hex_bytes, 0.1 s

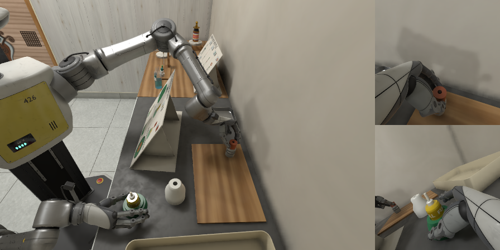R -167 635 305, 65 39 65, 75 -14 -65, 94, tips 13 18 138, 26 126 129, 7 130 132, -15 105 132. L 221 582 546, 36 81 -46, -79 0 -61, 32, tips 15 -26 134, 25 -74 136, 7 -75 135, -11 -43 71. Camera 668, 3 67 75, 100 -4 0

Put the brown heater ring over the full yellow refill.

8008008008008008003D0800800800800800800800800800800800800800800800800800800B967F383280180180E801800800800800800800
